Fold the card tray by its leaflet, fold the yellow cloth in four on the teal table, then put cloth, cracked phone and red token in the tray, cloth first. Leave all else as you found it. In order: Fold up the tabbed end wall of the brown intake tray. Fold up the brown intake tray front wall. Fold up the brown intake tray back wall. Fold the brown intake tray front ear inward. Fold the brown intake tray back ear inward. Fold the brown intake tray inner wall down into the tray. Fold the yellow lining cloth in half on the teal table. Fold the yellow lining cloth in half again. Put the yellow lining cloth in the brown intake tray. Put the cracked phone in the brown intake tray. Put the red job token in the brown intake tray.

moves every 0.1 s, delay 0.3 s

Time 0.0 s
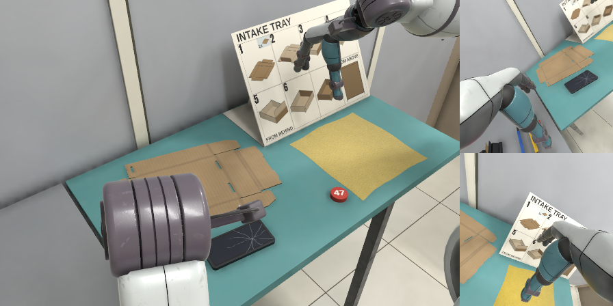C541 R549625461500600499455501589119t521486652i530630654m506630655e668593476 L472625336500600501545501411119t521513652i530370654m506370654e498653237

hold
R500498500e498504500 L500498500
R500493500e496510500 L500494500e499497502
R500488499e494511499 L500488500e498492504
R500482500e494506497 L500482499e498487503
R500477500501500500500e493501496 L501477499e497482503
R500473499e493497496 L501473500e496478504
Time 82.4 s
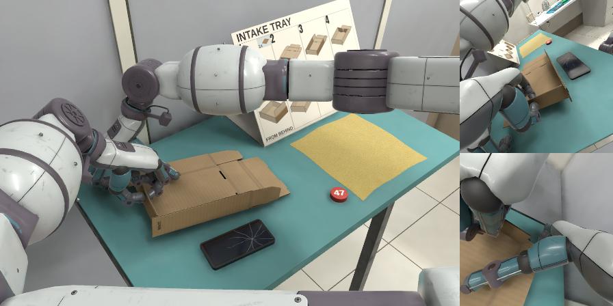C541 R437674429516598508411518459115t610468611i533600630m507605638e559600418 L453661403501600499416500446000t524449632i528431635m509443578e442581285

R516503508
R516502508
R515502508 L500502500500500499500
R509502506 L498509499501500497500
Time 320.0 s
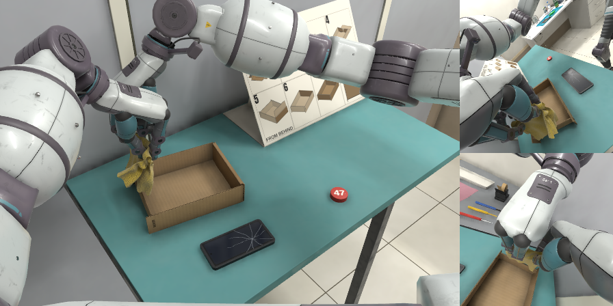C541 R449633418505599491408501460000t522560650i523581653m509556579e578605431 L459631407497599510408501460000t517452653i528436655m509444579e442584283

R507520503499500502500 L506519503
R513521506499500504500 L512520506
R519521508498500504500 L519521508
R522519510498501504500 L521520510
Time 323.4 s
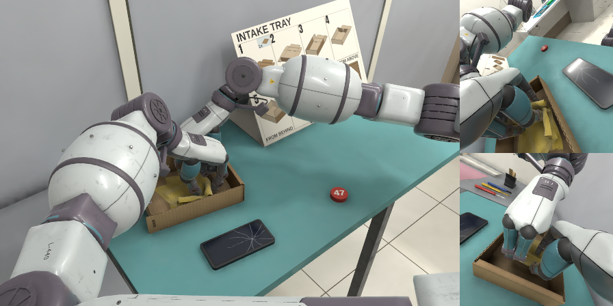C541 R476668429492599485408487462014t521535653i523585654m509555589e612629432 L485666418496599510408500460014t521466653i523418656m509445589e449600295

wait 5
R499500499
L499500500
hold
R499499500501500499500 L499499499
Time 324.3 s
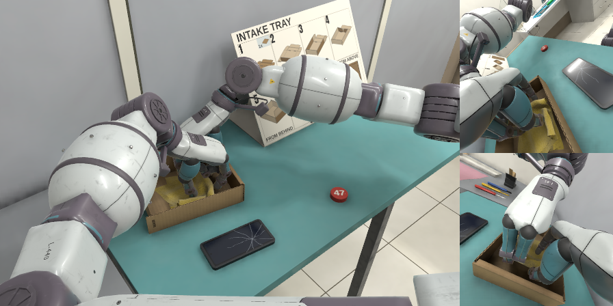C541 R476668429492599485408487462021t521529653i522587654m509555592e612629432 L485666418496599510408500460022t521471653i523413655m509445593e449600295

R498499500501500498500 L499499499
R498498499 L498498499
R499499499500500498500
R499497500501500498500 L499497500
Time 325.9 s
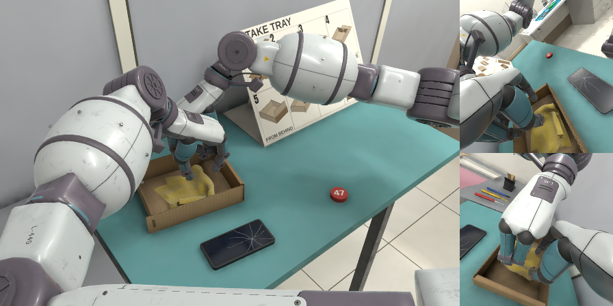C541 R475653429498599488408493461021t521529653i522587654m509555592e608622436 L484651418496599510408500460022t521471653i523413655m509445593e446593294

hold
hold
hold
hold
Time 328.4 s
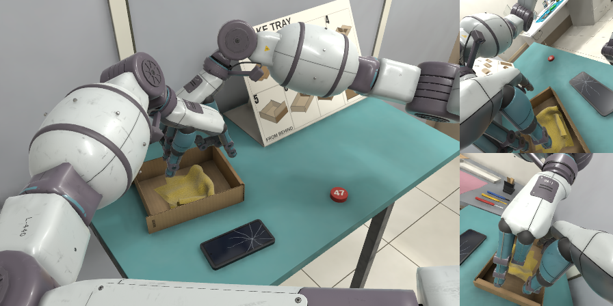C541 R475648429498599488408494461102t521493653i526623655m505608654e607619437 L484646418496599510408500460085t521514652i521372653m509445593e446591294

Rm500502500
hold
hold
hold
hold
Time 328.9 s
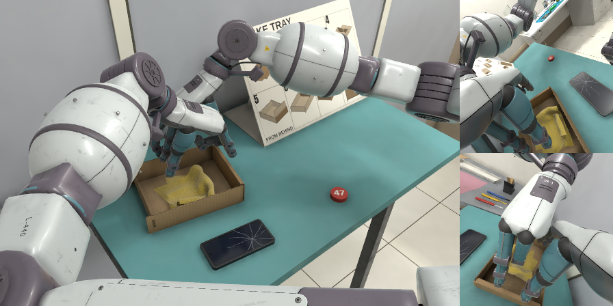C541 R475648429498599488408494461119t521486652i530627654m506630654e607619437 L484646418496599510408500460085t521514652i521372653m509445593e446591294

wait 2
Rt500506501i500499500m500498500 L503501494500493499500t500493502i500502501
R504500501t500510501i500496500m500494500 L507501487501485497500t500490502i500505502
R521497504t500512501i500493500m500491500 L508501483501481497500t500487501i500509501
R541494508t500511500i500494499m500490500 L508500484501481498500t500488500i500510501
R552493512t500510500m500489500 L509501485501481498500t500490500i500509500e496496470
R554495513500500500500t500511500i500495499m500489500 L510502485501481497500t500491500i500506499
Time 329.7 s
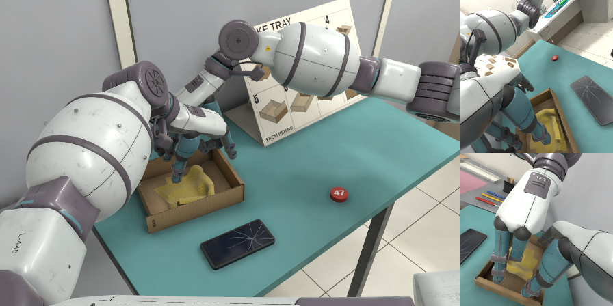C541 R475648429498599488408494461113t521492653i529622656m506628654e608620437 L486647415497600509413502451079t521508653i521374654m509445593e445592289

R553496508t500511500i500493499m500489500 L508502485502481497500t500491499i500506499
R552497502501500499500t500507500i500490500m500489500 L507503484502481497500t501491494i500507499
R553498496t500504500i500490500m500489500 L507501484502481498500t502489488i500509496
R553500492501500498500t500504500i500494500m500495500 L509501484502481498500t502490484i501510490
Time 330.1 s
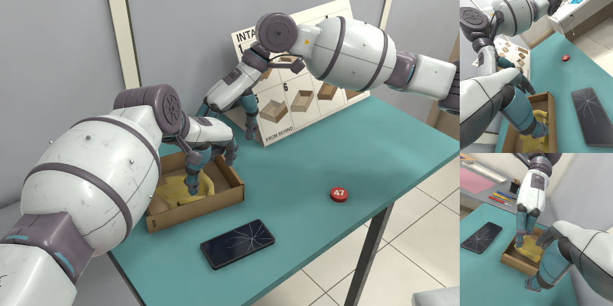C541 R498646434498599489408493461086t521507653i529614655m506612654e627620441 L490647408498600510433506426056t521493654i522388655m509445593e443591277

R553501488502499499500i501495500m500496500e552491500 L510502484502481498500i502510486
R551503484503499499500t500499500i501500500m500500501 L509502485502481498500t501494491i503509484
R551503482503500499500t500506500i500495500m500497500 L508502484502481499500t500494496i502509490
R550503480502500498500t500501500i500498500m500499500 L508503484502481499500t500491496i499502502m500500499
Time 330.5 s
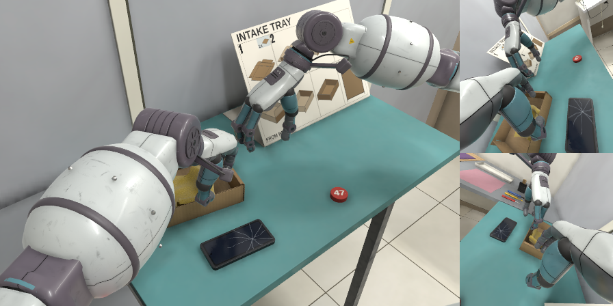C541 R520645431499600492408495461068t521514653i529603654m506602654e649620442 L493648401499599512457510410035t524479639i522401648m509445593e443591265

R550503481503500498500t500504500i500497500m500498499 L509502485502482499500t500502499i500499499m500500501
R549505482503500499500t500499500 L509503484502481499500t500501500i500501498m500500501
R544509484502500499500 L509502484502481500500i501501496
R536514487501500499500 L510503484502481500500t500499500i500502499
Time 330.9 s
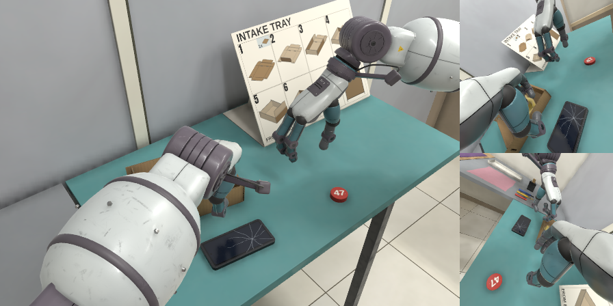C541 R541646423500600497408498461062t521517653i530600655m506600654e672615439 L496649395498599514484514402024t524471633i524409639m509445592e445595256

R521521492m500501501 L509502485503481500500t501493498i501507498m500500497
R507524497 L509503485503481500500t500499500i500501500m500500499e507517498
R500516500e500502499 L509505486502481501500e507518502
L509510486502482501500m500500502
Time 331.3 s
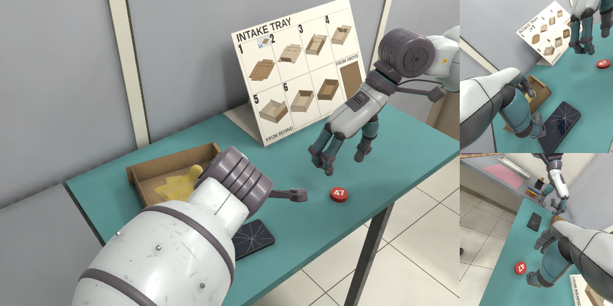C541 R559651417500600500408500461062t521516653i530599655m506599654e692608435 L500649388496598517512518402025t524473633i525411635m509445593e448601251

L507524488501486501500m500500501
L506538491500490501500
L503529495
hold
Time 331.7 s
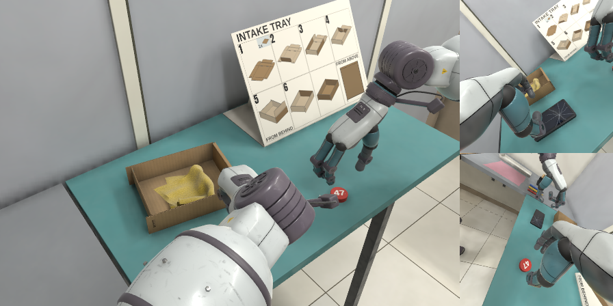C541 R559656417501600500408501461063t521516653i530599655m506600655e694608433 L503652382492598520538522410023t524472633i525411635m509445593e451609249

L500501500500500500500
hold
hold
Li504506503m499505501
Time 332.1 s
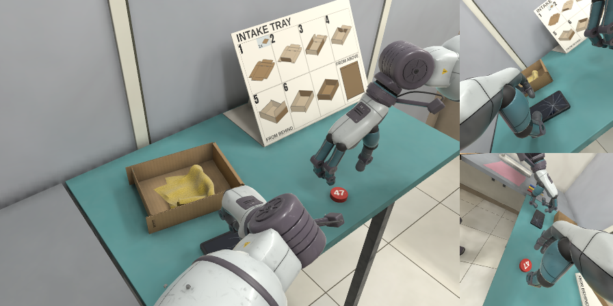C541 R559656417501600500408501461063t521516653i530599655m506600655e694608433 L504661380490598520544522413023t524472633i525411635m509445593e455616248

Lm499500506
Li503505503m499497509
Li502505503m499497509
Li501503503m500496509
Li500501503m500495509
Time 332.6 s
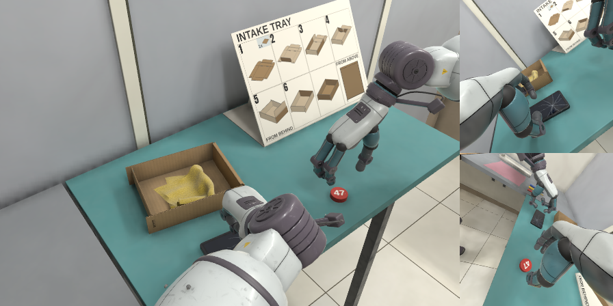C541 R559656417501600500408501461063t521516653i530599655m506600655e694608433 L504661380490598520544522413020t524472633i528416638m508447597e455616248

Li500497503m500495509
Li500496503m500494509
Li500496503m500493509
Li500497503m499493508
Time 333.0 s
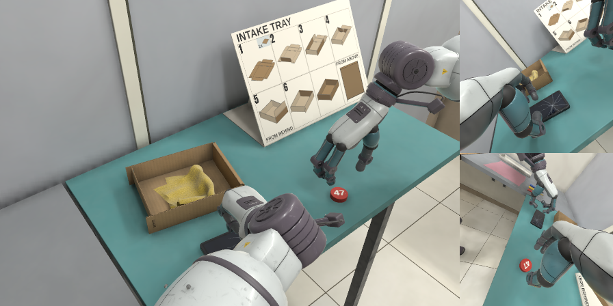C541 R559656417501600500408501461063t521516653i530599655m506600655e694608433 L504661380490598520544522413021t524472633i530419641m508443607e455616248

Li500497503m499492508
Li500497503m500492508
Li500496503m500491507
Li500496503m500490507
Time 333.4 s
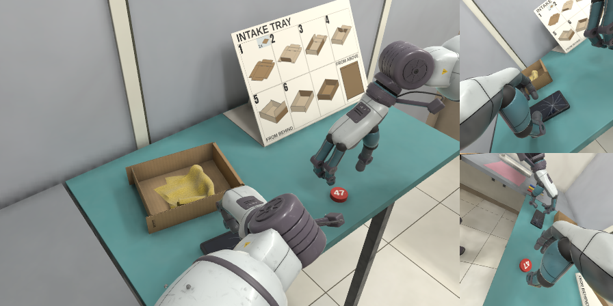C541 R559656417501600500408501461063t521516653i530599655m506600655e694608433 L504661380490598520544522413028t524472633i529414646m507433620e455616248

Li500496502m500490507
Li500495502m500489506
Li500495502m500489506
Li500496502m500488505
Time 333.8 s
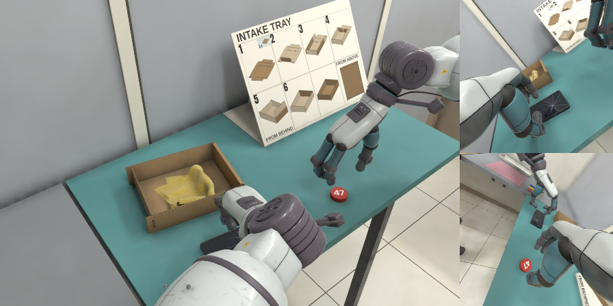C541 R559656417501600500408501461063t521516653i530599655m506600655e694608433 L504661380490598520544522413037t524472633i529409650m507422630e455616248

Li500496502m500488504
Li500496502m500489504
Li500495501m500492504
Li500495501m500495503
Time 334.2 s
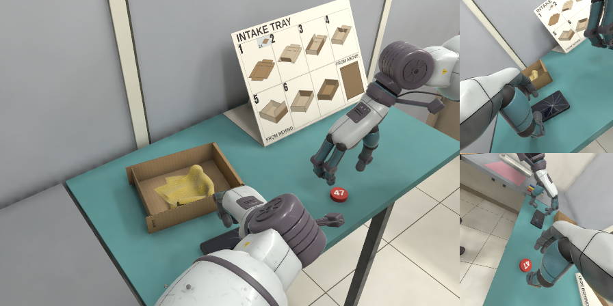C541 R559656417501600500408501461063t521516653i530599655m506600655e694608433 L504661380490598520544522413046t524472633i529403652m507409637e455616248

Li500495501m500496503
Li500496501m500496503
Li500496501m500496503
Li500496501m499496503
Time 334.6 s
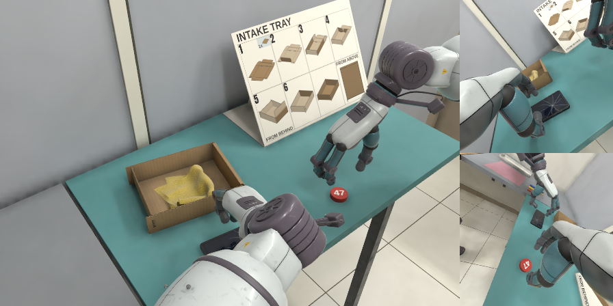C541 R559656417501600500408501461063t521516653i530599655m506600655e694608433 L504661380490598520544522413054t524472633i529398654m507398642e455616248

Li500496501m499496503
Li500495500m500496503
Li500495500m500496503
Li500495500m500496502
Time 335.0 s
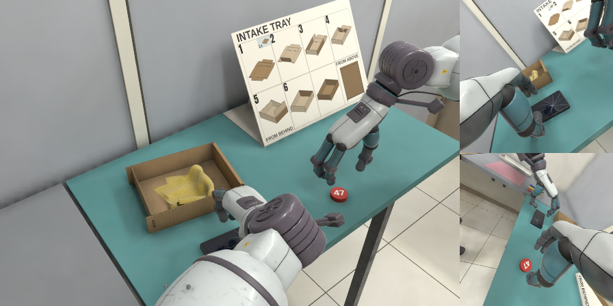C541 R559656417501600500408501461063t521516653i530599655m506600655e694608433 L504661380490598520544522413060t524472633i529391655m506393646e455616248

Li500496500m500495502
Li500496500m500495502
Li500496500m500496502
L501505500i500496500m500496502
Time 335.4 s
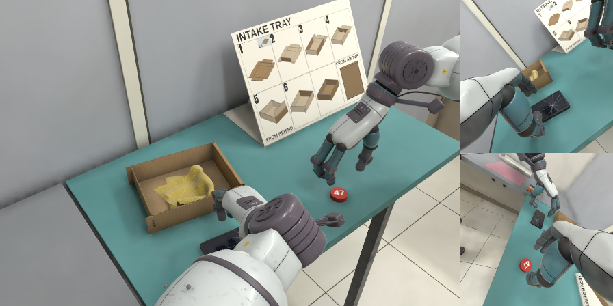C541 R559656417501600500408501461063t521516653i530599655m506600655e694608433 L504661380490598520544522413066t524472633i529384656m506387650e455616248

L501512500i500495499m500496502e502503501
L502517500500499500500i500495499m500496502e503505501
L502518500m500495502e504507500
L501517499m500496501
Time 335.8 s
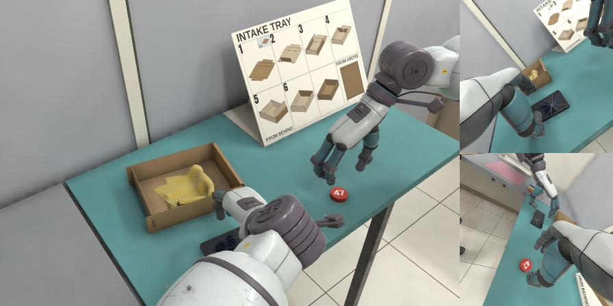C541 R559656417501600500408501461063t521516653i530599655m506600655e694608433 L504662380490598520544522413072t524472633i530379656m506380652e456616248

L501516499
L500514500
L500515499
L500511499
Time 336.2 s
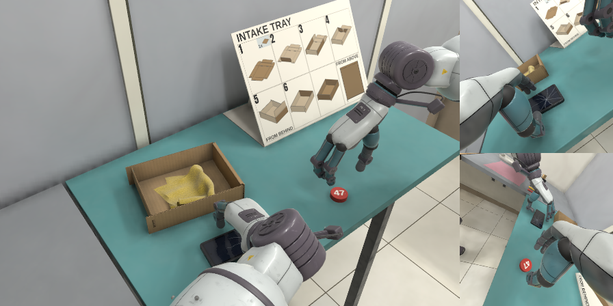C541 R559656417501600500408501461063t521516653i530599655m506600655e694608433 L505670380490598519544522413077t524472633i530374655m506375655e457619248

hold
L500505500
Lm500502501
Li500501500m500503501
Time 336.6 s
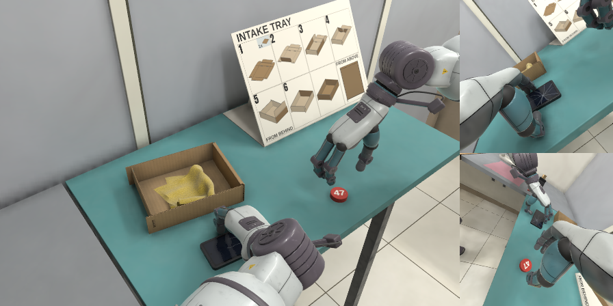C541 R559656417501600500408500461063t521516653i530599655m506600655e694608433 L505674380490598520544522413077t524471633i530374655m506374654e458621247

Li501503501m500516501
Li501516503
Li501516503
L500505499i501516502m500510500
Li501516501m500505500
Lt500501500i501516501m500502500
Li501516501
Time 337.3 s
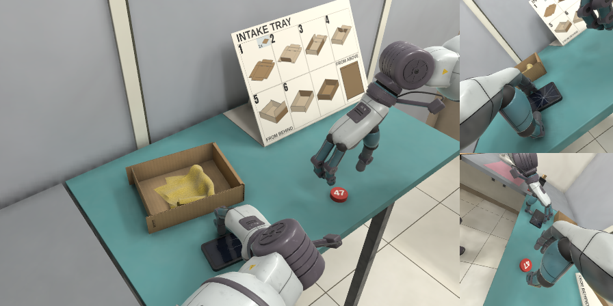C541 R559656417501600500408500461063t521516653i530599655m506600655e694608433 L505673380489597521544523413070t524472633i531384657m505380655e459621247

Lt500501500i500516501m500501500
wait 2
L501503498
L501499498
L501492499
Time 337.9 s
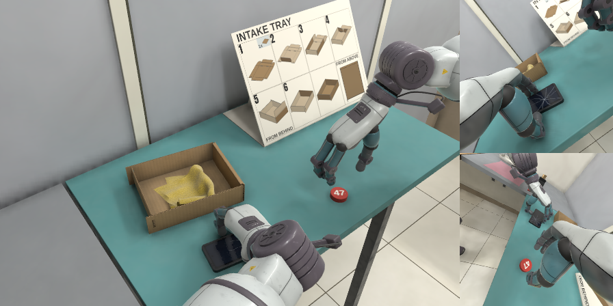C541 R559656417501600500408500461063t521516653i530599655m506600655e694608433 L505673381489597522545524414067t524473633i532389657m506384655e459621247

L501485500e494492506
R500500500 L500474500t500497499i499511500e491488507
L500466500i500512500e491487507
L500462501t501497498e492488507
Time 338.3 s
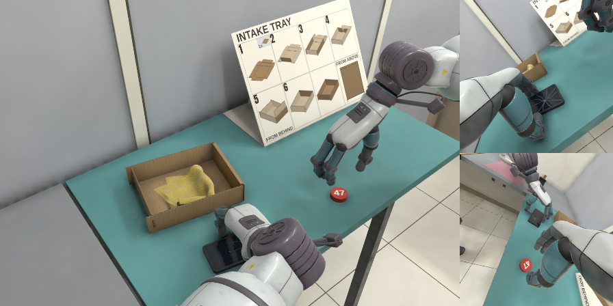C541 R559656417501600500408501461063t521516653i530599655m506600655e694608433 L505672380490597521545523413066t523475634i532393658m506385655e458621247

L500464501i499513500e492488508
L500478500e495492506
L501492500
hold
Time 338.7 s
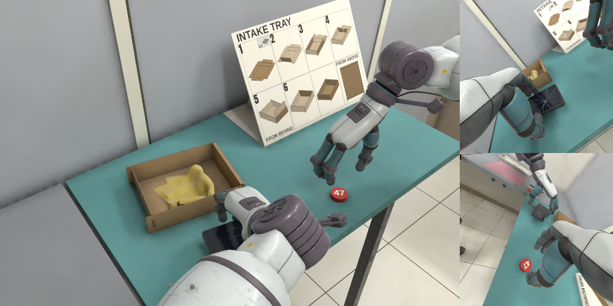C541 R559656417501600500408501461063t521516653i530599655m506600655e694608433 L505659380490597520544522413066t523475635i533394658m506385655e455616249

L500500500
hold
hold
L489499513
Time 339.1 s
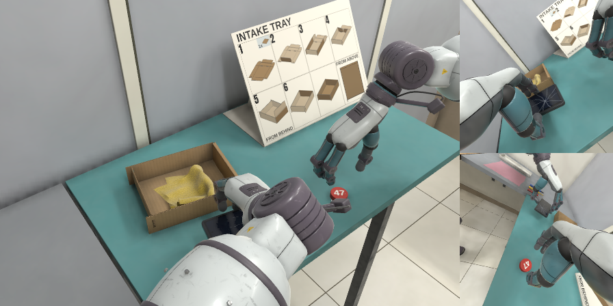C541 R559656417501600500408501461063t521516653i530599655m506600655e694608433 L505654380490598520544522413066t523475635i533394658m506385655e454614251

L478499526500501500500
L473499532500502500500e495495516
L474500532e495494516
L474499531501502500500e496495517
L475498531e496496517
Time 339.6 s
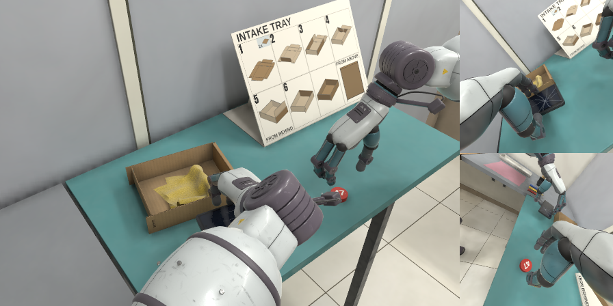C541 R559656417501600500408501461063t521516653i530599655m506600655e694608433 L501653385490598519544522413066t523475635i533394658m506385655e453614254

L474499530500501500500
L474498531501501500500
L474499531501502500500
L474499531e497496519
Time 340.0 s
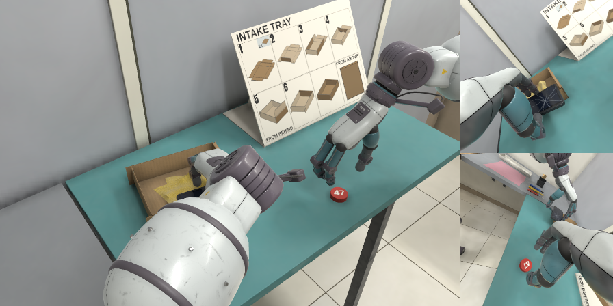C541 R559656417501600500408501461063t521516653i530599655m506600655e694608433 L490654399491598519541521412066t523475635i533394658m506385655e451612261

L474498531501502500500e497494520
L475500529e499496519
L482507521
L490515511
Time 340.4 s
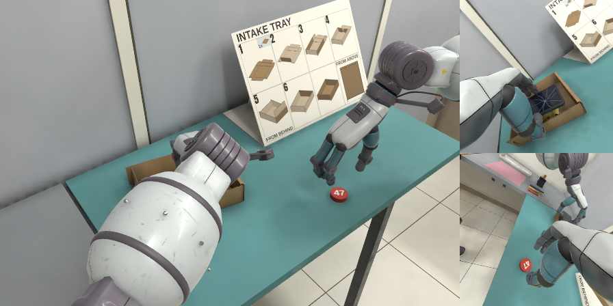C541 R559656417501600500408501461063t521516653i530599655m506600655e694608433 L480653413491598519539521411066t523475635i533394658m506385655e450611270

L496513504
hold
hold
hold
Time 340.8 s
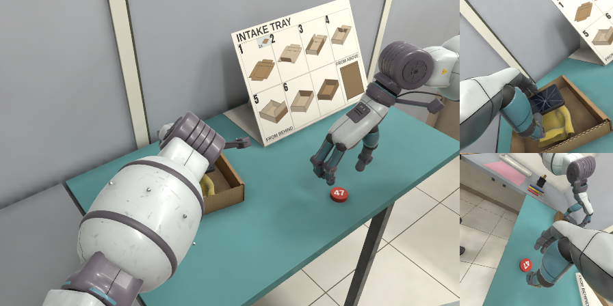C541 R559656417501600500408501461063t521516653i530599655m506600655e694608433 L472656422492598520538521410066t523475635i533394658m506385655e451611276

L501508500
L500517499
L500522499
L500519499
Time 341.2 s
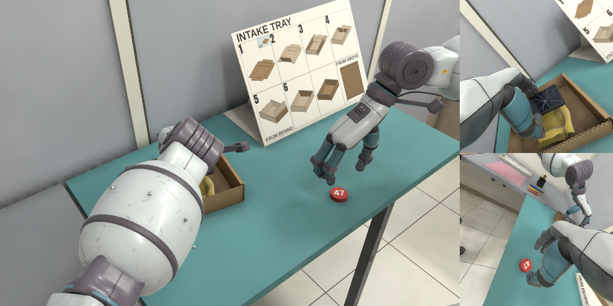C541 R559656417501600500408501461063t521516653i530599655m506600655e694608433 L472657423491598520538522410066t523475635i533394658m506385655e451611276

L501516499
L500512499e501502500
L500510500
L500509500
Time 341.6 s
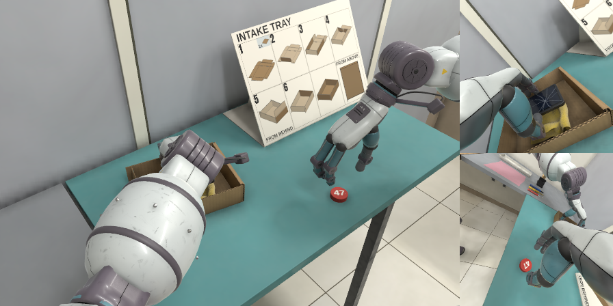C541 R559656417501600500408501461063t521516653i530599655m506600655e694608433 L472665423492598520538522410066t523475635i533394658m506385655e453615275

L501506500500501500500
hold
hold
hold
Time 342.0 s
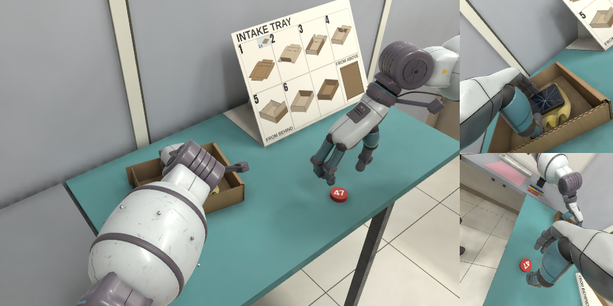C541 R559656417501600500408501461063t521516653i530599655m506600655e694608433 L472670423491598520538522410066t523475635i533394658m506385655e454617275

Lt499504505i499486498m500496500
Lt500503505i496484497
Lt500501506i493487497
L500501499t500500504i497492497
